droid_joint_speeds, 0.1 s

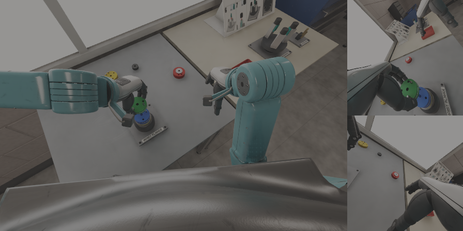R joints 13 -4 -17 144 -13 -115 7, 380 -156 961, -1 0 -100, 100 0 -1, 96, tips 15 -12 123, 21 106 124, 4 106 125. L joints 83 42 -94 140 38 -79 76, 374 84 957, 0 0 -100, -90 43 0, 51, tips 15 -14 124, 21 -79 125, 4 -80 125. Torso joints 322. Base. Camera 125 -6 1357, 44 -4 -90, -9 -100 0

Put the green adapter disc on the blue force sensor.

[0.00, 0.00, 0.00, 0.00, 0.00, 0.00, 0.00, 0.00, 0.000, 0.000, 0.000, 0.000, 0.000, 0.000, 0.000, 0.000, 0.000, -0.30, 0.00, -0.17, -0.12, -0.43, 0.13, 0.01, 0.63, 0.000, 0.000, 0.000, 0.000, 0.000, 0.000, 0.000, 0.000, 0.000, 0.000, 0.000, 0.000, 0.00]
